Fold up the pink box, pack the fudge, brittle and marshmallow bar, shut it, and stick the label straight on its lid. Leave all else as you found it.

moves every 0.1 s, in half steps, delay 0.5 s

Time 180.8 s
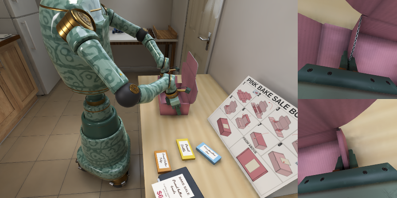C534 R547645427537593497503496400012e484578374 L539646488529596501503500400003e490565545

R503486503
R503492503
R501508502
R501520502498500499500
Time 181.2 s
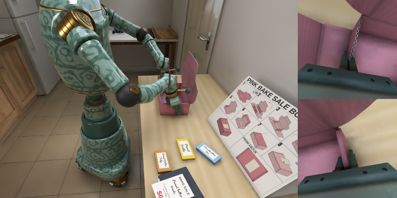C534 R547645427536593496502495400012e484578374 L539646488529596501503500400003e490565546

R501524502
R499530502
R499530502
hold
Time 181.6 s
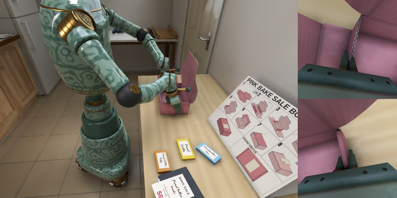C534 R547644427537593497503495400011e484578374 L539646488529596500503500400003e490565546

hold
hold
hold
R501520502 L499508502500500500524
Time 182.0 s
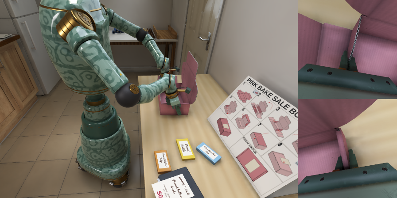C534 R547645427537593497503495400012e484578374 L539646488529596501503500400003e490565545

R501518502 L499494502
R501516502 L502446501e512466518
L504400501e519440528
L503398503
L504420509502500501500
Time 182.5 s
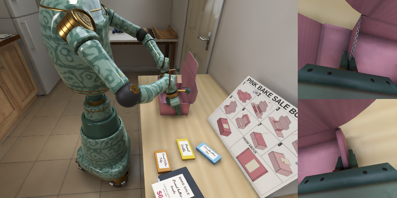C534 R547645427536593497502495400011e484578374 L539646488529596501503500400003e490565546

L502450530509500506500
L499476556515498514474
L495492588523496523500
L494500614529496529500
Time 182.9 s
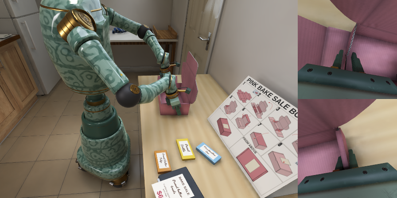C534 R547645427536593497503495400011e484578374 L539632489530596500503500400027e493556551

L494502621529496529500
L492506612528494528500
L494518583521496522500
L497536551508498515500
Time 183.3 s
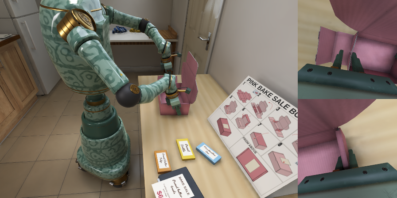C534 R547645427536593497503495400011e484578374 L539623498523597508504508400006e493549556

L499562518498498508500
L501578496489498501500
L501578480475500499500
L501570473463500498500
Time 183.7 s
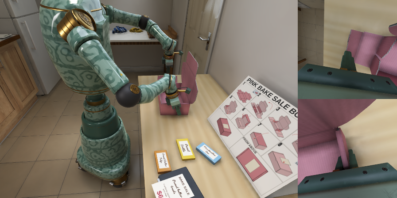C534 R547645427536593497503495400011e484578374 L537624522503596529503529404000e492547560

L499560466463500498500
L499552456467500499540
L498536454479502501540
R504504499500500500500 L505502495500500500500 B500500500
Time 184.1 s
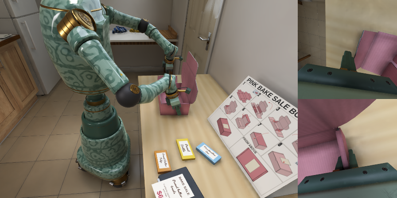C534 R547645427536593497503495400011e484578374 L536638525497597525503525403000e490556559

L502512494 B500500500
hold
L502508499504500501469
L500506492
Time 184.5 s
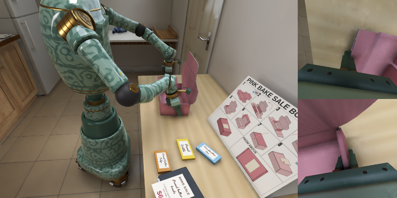C534 R548645425537593497503495400013e483577373 L537644527500600506504506400024e485559565

hold
hold
hold
R501506498498500499497 L500498515498500501524
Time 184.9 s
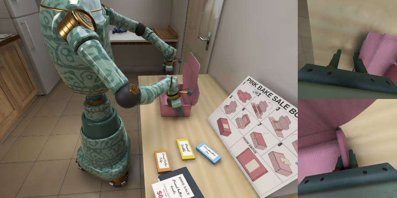C534 R548645424536593497503496400012e483577372 L538644527500600505503505400039e485560565

L500498529494500500500
R499510498 L499502533494500500500
R498512493 L500506529496500499500
R499516487 L500512523498500499500
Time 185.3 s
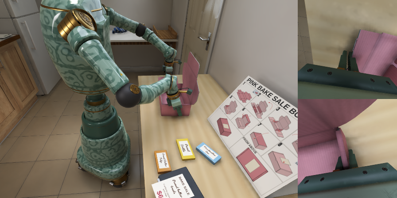C534 R548645425536593497503496400011e484578373 L538644526500600506503506400007e485560564

R500518492494502498495 L500518508
R498518491494502498495
L501504504
hold
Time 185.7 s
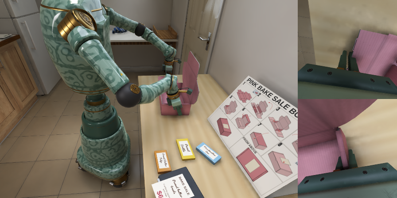C534 R548645427535594500504498400010e484578373 L538645531499600502503502400016e483560568

hold
hold
hold
R500500500500500500500 L500500500
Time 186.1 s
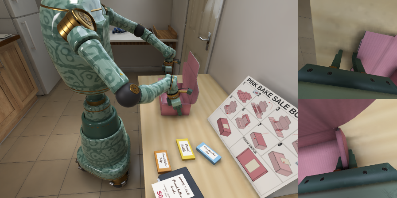C534 R548645427535594499503498400009e484578373 L537648533499600501503501400031e482562567

hold
hold
hold
hold
R501504498
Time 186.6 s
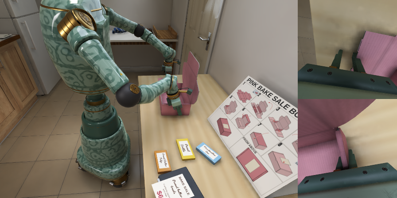C534 R548645427535594500503499400009e484578373 L537648533499600502503502400030e482562567

R501506498
R499510498
R499512498 L501498498
R499516498 L501490496498502499500
R499518498 L500480492496502499500
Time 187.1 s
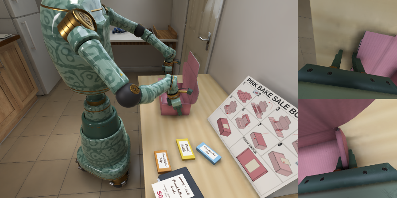C534 R548645427535594500503499400009e484578373 L538648533499600502503502400031e482562567

L501476488
L502476486
L502476484
L501476482
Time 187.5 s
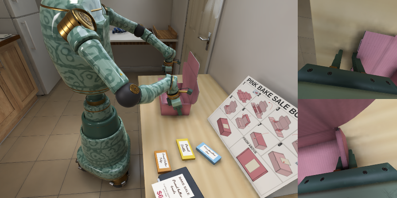C534 R548645427535594500503499400009e484578373 L537647533500600501503501400031e482561568

L502478478
L501480480
L503480482
L502482484
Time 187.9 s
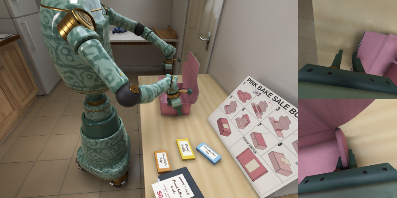C534 R548645427535594500504499400009e484578373 L537642531500600501503501400030e483559569

L501484490
L501486496
L503490505
L503492513
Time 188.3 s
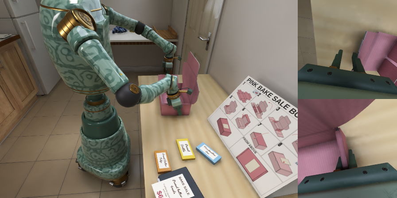C534 R548645427535594500504499400009e484578373 L537637527500600500502500400030e484557569

L502492517
L500492515
L501494511
hold
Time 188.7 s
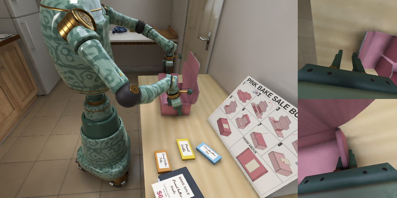C534 R548645427535594501504500400009e484578373 L538634526500600500502500400031e484556569

hold
hold
L500502500484500500500
L501504496469500500500
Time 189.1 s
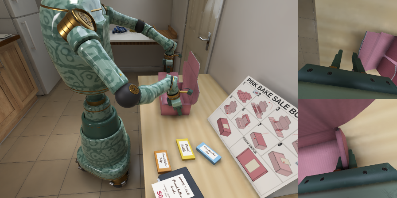C534 R549645427535594503504501400009e483578373 L538633528500600500502500400031e484555571

L501504496463500500500
L501502496463500500500
L501502496463500500500
L501500496463500500500
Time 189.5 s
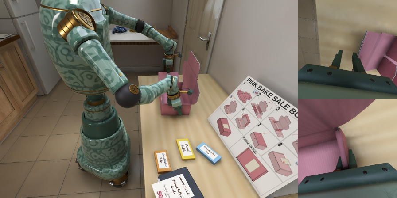C534 R549645427535594503504501400009e483578373 L537634528500600492502492400031e482555572

L501500496461498500500
L502500499461498500500
L502500494463500500500
L501500490467500499500
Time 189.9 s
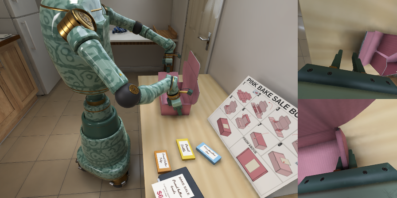C534 R549645427535594503504502400009e483578373 L537635526500595469501469405031e477560576

L501498496479500501500
L501498504492500500500
L501498504
hold
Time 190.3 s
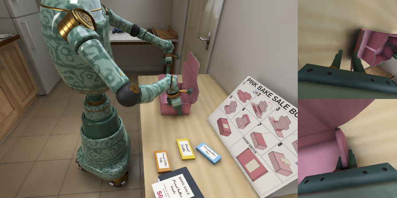C534 R549645427535594500504498400009e484578374 L538635525501582443501443418031e472565578

hold
hold
L503510526512498501522
L505520551522498502500
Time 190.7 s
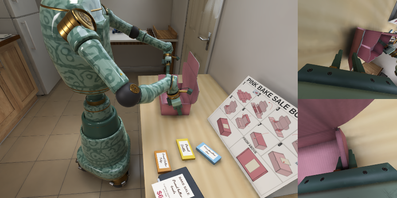C534 R549645427535594500504499400009e484578374 L537634526501576435501435424031e471567577

L504522547533498501500
L502524532541500501500
L500528523547500502500e522474494
L500530515551500502500
L502532507551500502500
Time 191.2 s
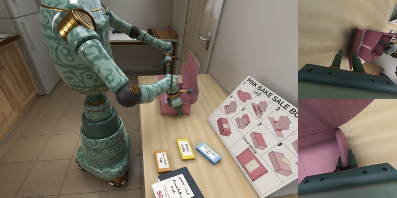C534 R549645427535594500504499400009e484578374 L538636530501580440502440420053e471566578

L501532496548500500500
L502524478535500501500
L502516461520500501500
L503508451510500501500
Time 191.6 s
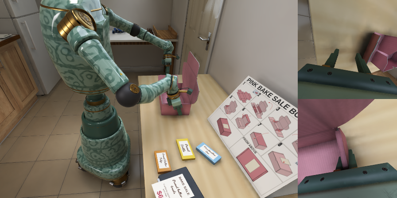C534 R549645427535594500504499400009e484578374 L538641537500595468503468405053e476561577

L502502447
L502500440
L501502442
L500502461
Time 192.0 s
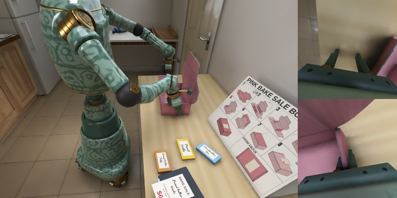C534 R549645427535594500504499400009e484578374 L538647534500600498503498400053e482562568

L501498480
L500488484
L502476486
L502468486
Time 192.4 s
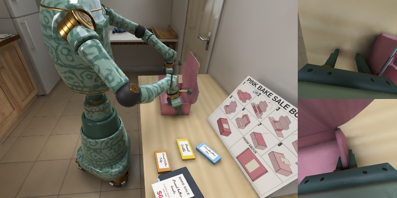C534 R549645427535594500504499400009e484578374 L538648522500600500503500400052e486563560

L501462482
L501458473
L501458465
L502464455
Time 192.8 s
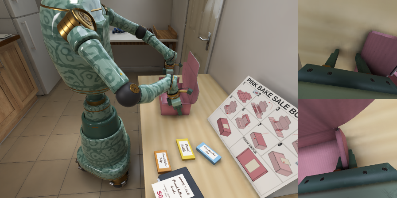C534 R549645427535594500504498400009e484578374 L538646519500600501503501400052e486562559

L502472447
L501480444499500498500
L501490451500500494500
L502492461500502492500
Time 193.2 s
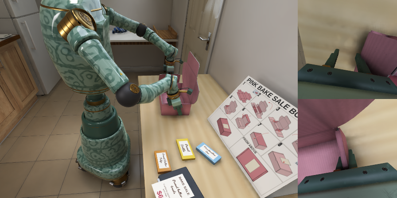C534 R549645427535594500503498400009e484578374 L539637515500600501503501400052e488558560

L505488474501502490500
L505476489497500489500
L504464501495500488500e498476531
L504462501492500485500
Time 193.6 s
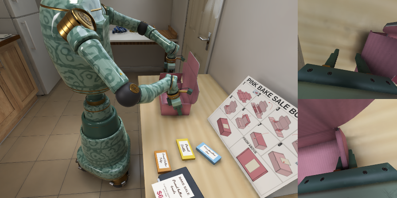C534 R549645427535594500503498400009e484578374 L539631505502600500503500400052e491556555

L506468491488500482500
L507482473480498482500
L510496457476498483500
L510516449476498483500
